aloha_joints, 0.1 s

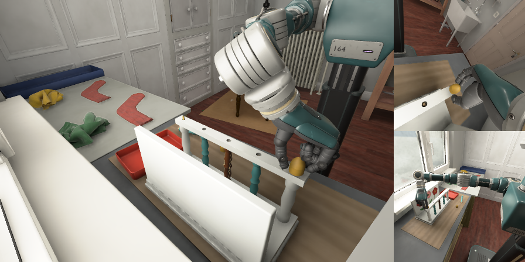R joints 87 -2 -75 26 112 -100 -97, 621 63 212, -1 1 -100, -61 79 1, 31, tips 15 24 124, 24 71 126, 6 69 125, -10 41 63, -22 40 56. Torso joints 706. Base. Camera 952 134 484, -59 -59 -55, -68 73 -5
[1.517, -0.027, -1.311, 0.448, 1.962, -1.741, -1.692, 0.32, 0.015, 0.024, 0.124, 0.024, 0.071, 0.126, 0.006, 0.069, 0.125, -0.010, 0.041, 0.063, -0.022, 0.040, 0.056, 0.706, 0.000, 0.000, 0.000]

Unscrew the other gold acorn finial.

[1.471, 0.134, -1.285, 0.762, 1.942, -1.549, -1.362, 0.32, 0.016, 0.024, 0.124, 0.024, 0.069, 0.126, 0.006, 0.069, 0.125, -0.010, 0.040, 0.065, -0.022, 0.040, 0.057, 0.706, 0.000, 0.000, 0.000]
